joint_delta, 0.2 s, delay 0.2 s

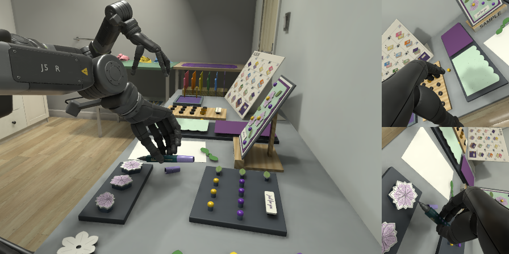R joints 111 38 -106 103 80 -37 -14, 572 -67 67, 43 -9 -90, 22 98 1, 11, tips 15 34 124, 21 60 125, 4 60 126, -12 55 122, -28 56 109. L joints 70 70 -27 119 73 -97 37, 461 348 189, 0 0 -100, -100 0 0, 96, tips 15 12 123, 21 -106 124, 4 -106 125, -13 -107 122, -28 -104 102. Torso joints 182. Base. Camera 664 -625 325, -5 95 -32, 100 6 3

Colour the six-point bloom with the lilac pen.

R479586528427714457245489t500502499i500497500m500499499r500500500l500500500 L497501499500499503500500 T501 B500500500
